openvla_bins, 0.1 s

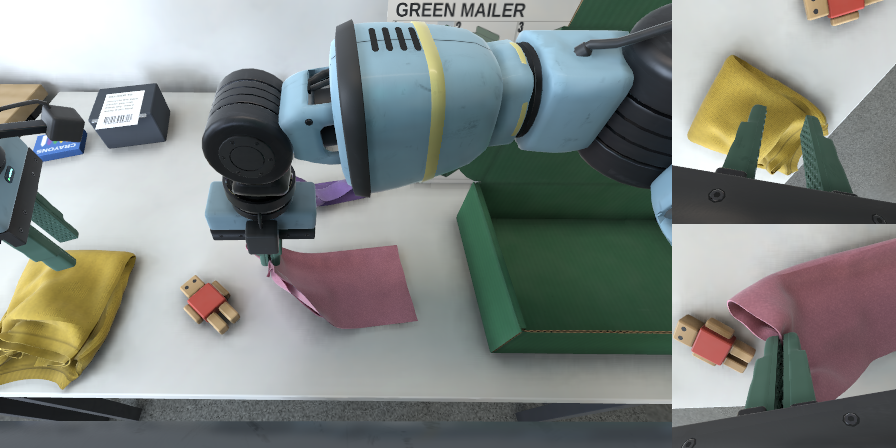R -88 42 441, -9 58 81, 99 -1 12, 3. L -311 25 374, 0 58 82, 35 76 -54, 30. Base. Head 0 54. Camera 1260, 0 -58 -81

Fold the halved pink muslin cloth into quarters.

131 127 126 128 127 129 4 128 128 128 128 128 128 69 128 128 128 128 128
